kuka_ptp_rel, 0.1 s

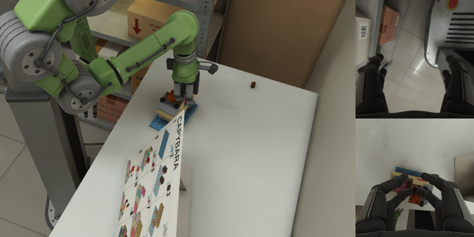R joints -32 -52 64 91 133 121 -82, 321 -78 934, 13 -3 -99, -33 -94 -1, 26, tips 18 -21 147, 18 21 147, -18 10 143, -18 -11 143. L joints -20 -18 -9 34 154 17 -53, -26 261 525, -8 13 -99, 0 -99 -13, 126, tips 18 74 147, 18 -74 147, -18 -74 147, -18 74 147. Torso joints 821. Base. Camera 172 -842 1815, 10 61 -79, 99 -8 6

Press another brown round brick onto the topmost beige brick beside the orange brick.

R: PTP_REL {A1 0.00, A2 -0.16, A3 0.34, A4 0.11, A5 -0.26, A6 0.43, A7 -0.28}
R: GRIP(26.9)
R: SET_thumb({thumb_x 0.0, thumb_y -0.9, thumb_z 0.0})
R: SET_middle({middle_x 0.0, middle_y 2.5, middle_z 0.5})
R: SET_ring({ring_x 0.0, ring_y -2.5, ring_z 0.5})
L: PTP_REL {A1 0.04, A2 0.02, A3 -0.02, A4 -0.03, A5 -0.07, A6 -0.04, A7 0.05}
